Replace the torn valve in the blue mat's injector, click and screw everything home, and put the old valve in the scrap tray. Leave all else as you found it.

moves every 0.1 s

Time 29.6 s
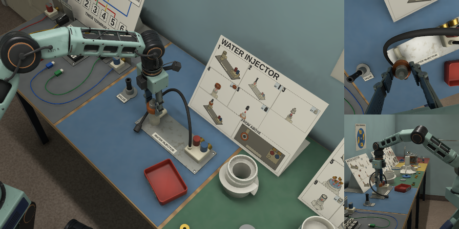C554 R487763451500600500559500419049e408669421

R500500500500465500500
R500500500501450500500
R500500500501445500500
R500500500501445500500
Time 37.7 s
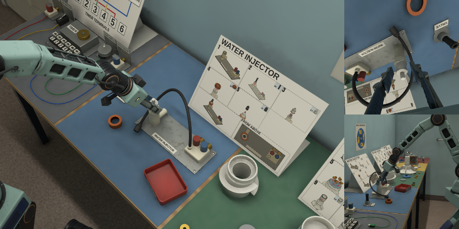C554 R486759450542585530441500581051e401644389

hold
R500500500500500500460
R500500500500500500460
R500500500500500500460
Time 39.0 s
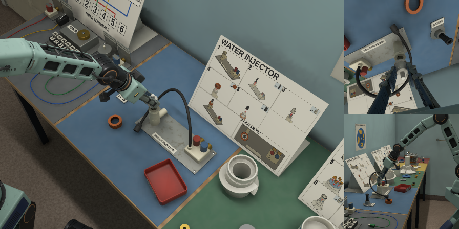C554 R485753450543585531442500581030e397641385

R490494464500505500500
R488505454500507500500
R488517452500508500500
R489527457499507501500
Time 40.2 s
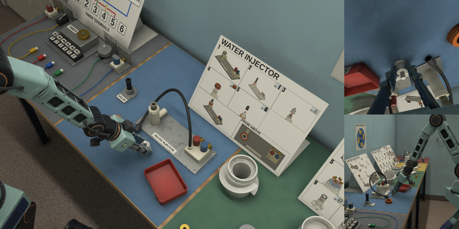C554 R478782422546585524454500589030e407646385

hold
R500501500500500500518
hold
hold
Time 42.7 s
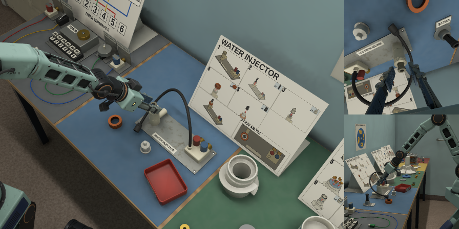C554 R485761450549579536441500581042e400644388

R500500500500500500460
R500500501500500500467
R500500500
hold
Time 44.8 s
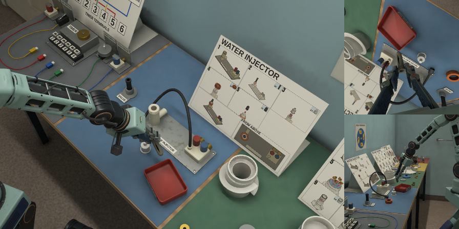C554 R487753408543588522410544498021e395637364

R508520463478471492500
R507519467478471492500
R506520472479473493500
R503525480484479495500
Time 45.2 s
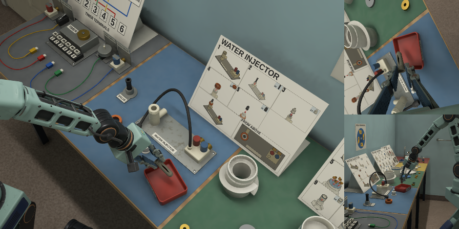C554 R490762394545588513428545447021e400639363

R502527487490487496500
R502528493493491497500
R501525498495493498500
R500516500497496499500
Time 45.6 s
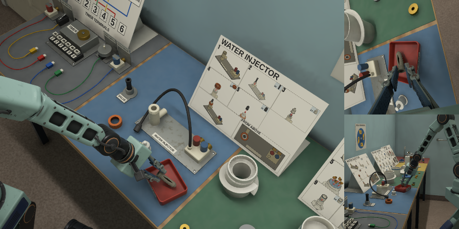C554 R491774391547588510441540430021e407643369

hold
hold
hold
R500500500500500500519
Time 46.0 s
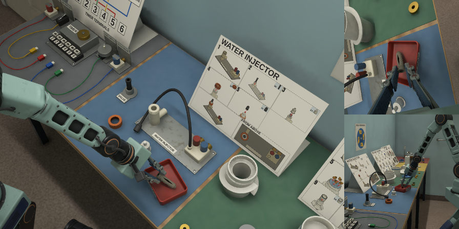C554 R491776391547587510441540429021e407643371

hold
hold
hold
hold
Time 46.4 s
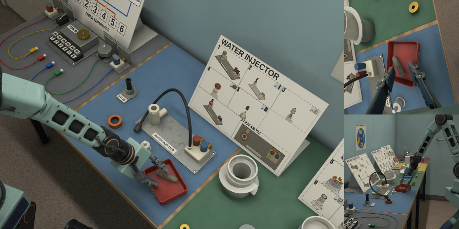C554 R491776391547587510441540429040e407643371

hold
R500498500500501500500
R500486500502503501500
R499472502504505502500
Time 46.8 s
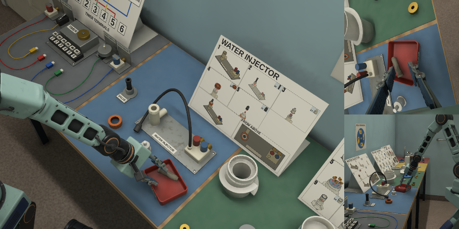C554 R491773391547588510440540431040e406642369

R495463508507510504500
R489464519510515506500
R481476532514519508500
R475489542516522509500
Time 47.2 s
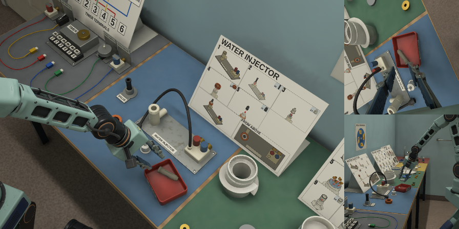C554 R488760396544589512427543447040e397638363

R473497547516522510500
R473499548516522510500
R475499547516522509500
R476499547516522509500
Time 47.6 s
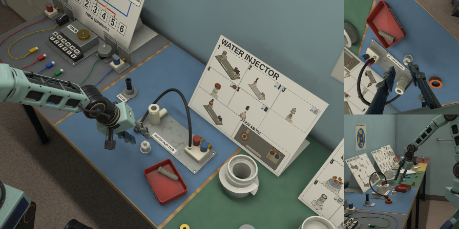C554 R475758418536591522408539491040e393637368

R477500549515520509500
R480501548513518508500
R482501550512517507500
R483501552512516506503
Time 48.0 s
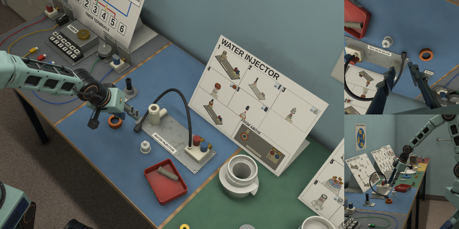C554 R466758437533590529406527521040e393637375

R484501551511515506500
R486501550511515506500
R487501551511515506500
R487502551511514506500
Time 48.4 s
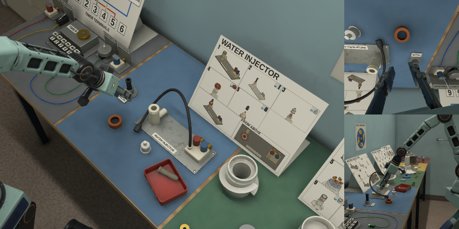C554 R459759462532587537413511549043e393640386

R488502544510513505500
R491501534508510504500
R494500519504505502500
hold
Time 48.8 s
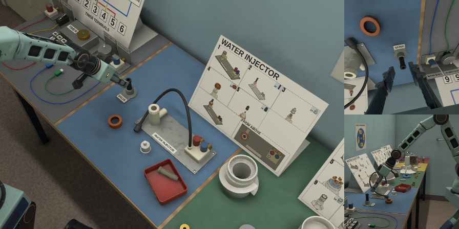C554 R455759477533585542421500562043e391643395

hold
hold
R505505505
R509510511
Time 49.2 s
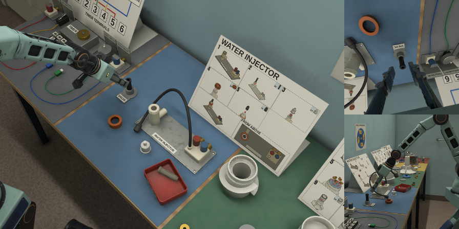C554 R455760478533584542421500561043e392643396

R511515514
R510515513
R509515511501501500500
R507514508
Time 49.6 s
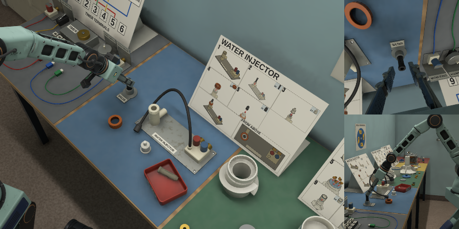C554 R460766484533585542421500562043e397648402

R503509504
hold
hold
R500500499500500500460
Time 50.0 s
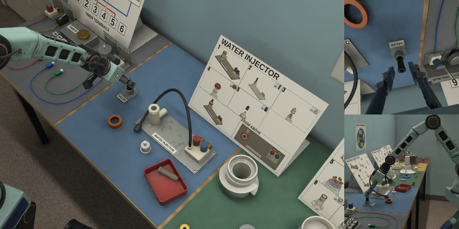C554 R461768485533584542422500562043e398650404

R500500500500500500460
R500500500500500500460
R500500500500500500466
hold
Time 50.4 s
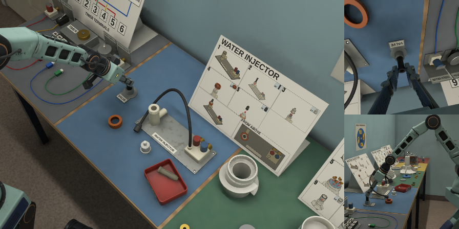C554 R461769485533584542422500562022e398650404

hold
hold
hold
R500488500
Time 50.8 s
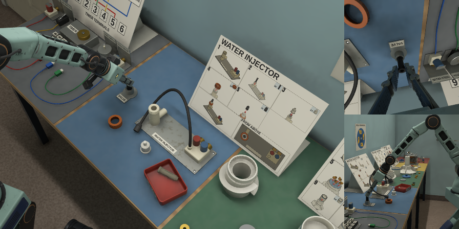C554 R461768485533584542422500562020e398650404

R500475500
R500464500
R501460499e491487481
R505458494e493487477
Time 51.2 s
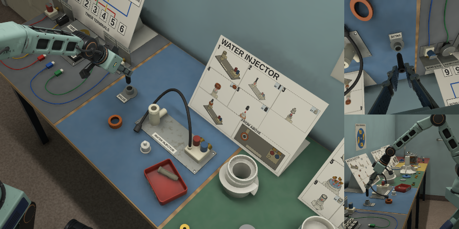C554 R461755484533584542422500562020e394645398

R511461486500501500500
R518474475500505500500
R524489466500509500500
R528499461500510500500
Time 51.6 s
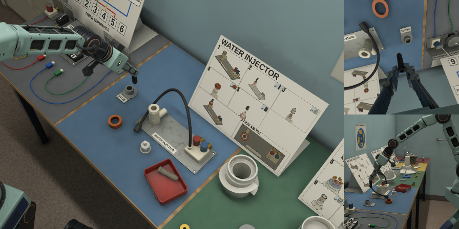C554 R469743472537584539428500569020e392641389

R529503460500510500500
R528504461500510500500
R527504462499509500500
R524504467499508500500
